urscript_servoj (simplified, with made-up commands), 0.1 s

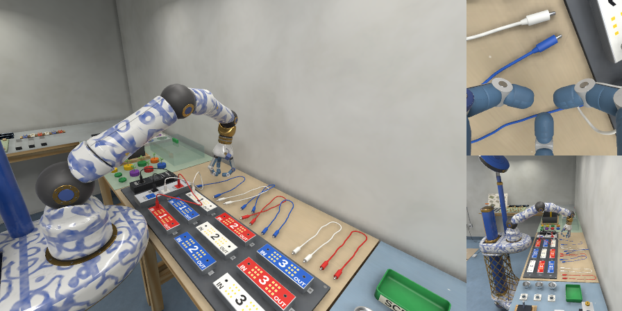R joints 9 55 33 68 -23 74 -99, 589 95 85, -19 2 -98, -52 84 12, 20, tips 0 -19 132, 16 9 132, -15 9 133. Torso joints 569. Base. Camera 42 -607 538, 62 69 -37, 75 -66 1
servoj([0.1514, 0.9512, 0.5717, 1.1949, -0.4039, 1.2973, -1.7353])
rq_move(219)
set_thumb([0.000, -0.019, 0.132])
set_index([0.016, 0.009, 0.132])
set_middle([-0.015, 0.009, 0.133])
set_torso([0.569])
set_base([0.000, 0.000, 0.0000])

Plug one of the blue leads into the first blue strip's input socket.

servoj([0.1370, 1.1065, 0.5346, 1.0147, -0.3859, 1.4891, -1.7806])
rq_move(217)
set_thumb([0.000, -0.020, 0.133])
set_index([0.017, 0.009, 0.133])
set_middle([-0.016, 0.009, 0.133])
set_base([0.000, 0.000, 0.0002])
